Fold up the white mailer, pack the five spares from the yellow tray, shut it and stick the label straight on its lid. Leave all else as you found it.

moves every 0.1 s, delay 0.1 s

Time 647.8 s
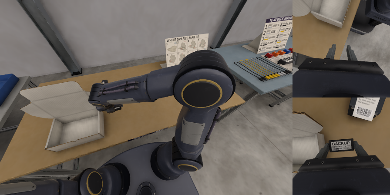C552 R445620324489593536595499530079e517533284 L355602258529594518553500415036e414533231 E482552

R440499489500501501500
R441500489
R443504489
R455518491
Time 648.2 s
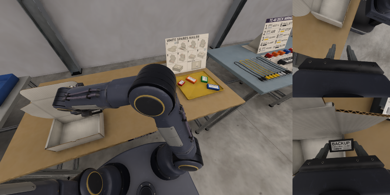C552 R419621319490593536596499529079e495543284 L355602258529594518553500415036e414533231 E482552

R470533495
R486543498
R497544500
R502537500
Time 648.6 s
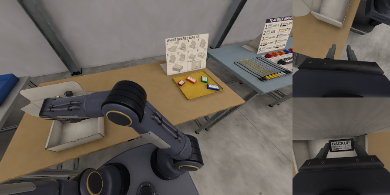C552 R407636317489593536596499530079e484551283 L356602258529594518553500415036e414533231 E482552

R502526500500500501509
R501512500
hold
hold
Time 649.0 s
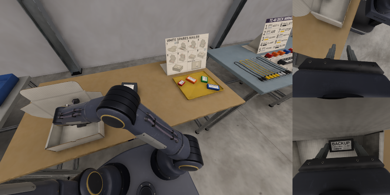C552 R407645317489593536596500529088e482553284 L356602258529594518553500415036e414533231 E482552

hold
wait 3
R502499499
hold
hold
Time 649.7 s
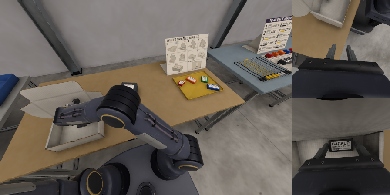C552 R408645317489593536596500529088e482553284 L355602258529594518553500415036e414533231 E482552

hold
R501474500
R503450500500500500497
R510442500500502500500
R521449503500505500500
